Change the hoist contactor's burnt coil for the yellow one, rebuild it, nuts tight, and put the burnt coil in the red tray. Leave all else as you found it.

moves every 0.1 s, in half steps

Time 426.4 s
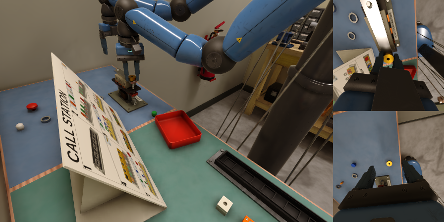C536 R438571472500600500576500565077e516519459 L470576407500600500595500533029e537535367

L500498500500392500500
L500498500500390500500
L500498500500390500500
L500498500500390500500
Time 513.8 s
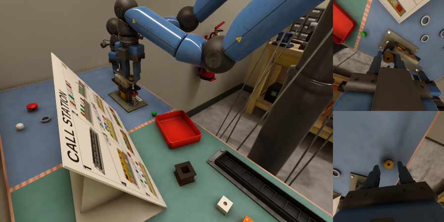C536 R445599460499600500532500595050e524528453 L470575407500600500408500540038e537535367

L500500500499392502500
L500500500499392502500
L502500501500390500500
L500500500500394500462
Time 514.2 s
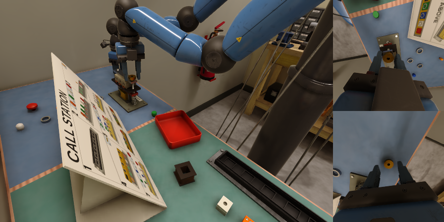C536 R445599460499600500532500595050e524528453 L470575407500600500409500459038e537535367

L500498500500414500500
L501498498500440500500
L501500498500468500500
hold
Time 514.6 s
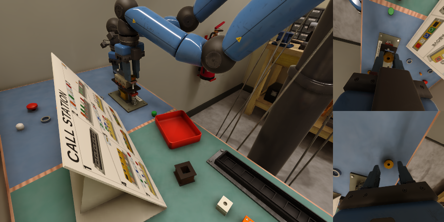C536 R445599460499600500532500595050e524528453 L470575407500600500430500428029e537535367

L500500500
hold
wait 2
L500500500500524500500
L500500500500552500500
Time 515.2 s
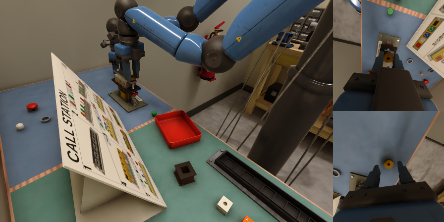C536 R445599460499600500532500595050e524528453 L470575407500600500425500433029e537535367

L500500500500578500500
L500500500500598500500
L500500500500606500500
L500500500500608500500
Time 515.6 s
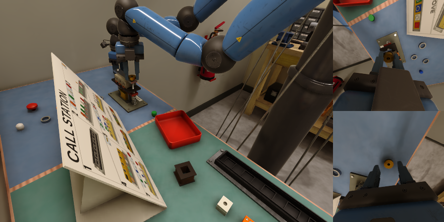C536 R445599460499600500532500595050e524528453 L470575407500600500400500496029e537535367

L500500500500610500500
L500500500500610500500
L500500500500610500500
L500500500500608500500
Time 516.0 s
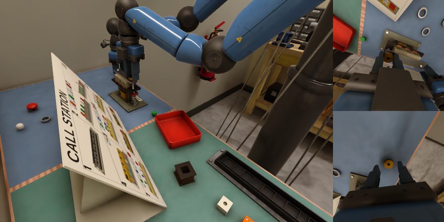C536 R445599460499600500532500595050e524528453 L470575407500600500430500571029e537535367

L500500500500608500500
L500500500500610500500
L500500500500610500500
L500500500500610500500
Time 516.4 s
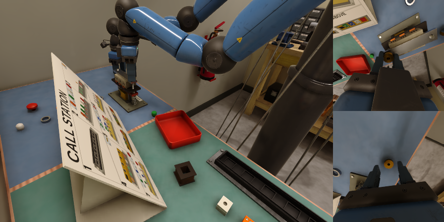C536 R445599460499600500532500595050e524528453 L470575407500600500495500600029e537535367

L500500500500610500500
L500500500500610500500
L499500502500608500500
L499500502500608500500
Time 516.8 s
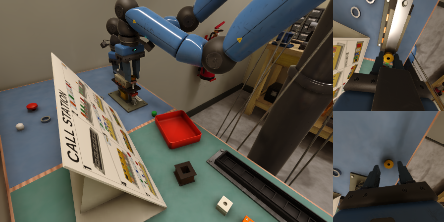C536 R445599460499600500532500595050e524528453 L470575407500600500577500564029e537535367

L499500502500610500500
L499500502500610500500
L499500502500610500500
L499500502500610500500
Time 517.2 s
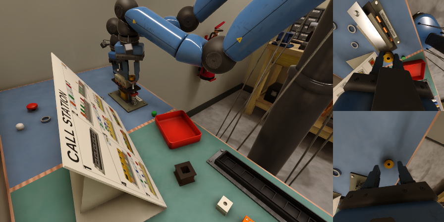C536 R445599460499600500532500595050e524528453 L470575407500600500599500485029e537535367

L500500500500608500500
L500500500500608500500
L502500501500610500500
L502500501500610500500
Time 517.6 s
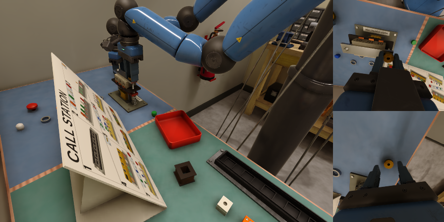C536 R445599460499600500532500595050e524528453 L470575407500600500556500417029e537535367

L502500501500610500500
L502500501500604500510
L502500501500586500509
L502500501500556500500
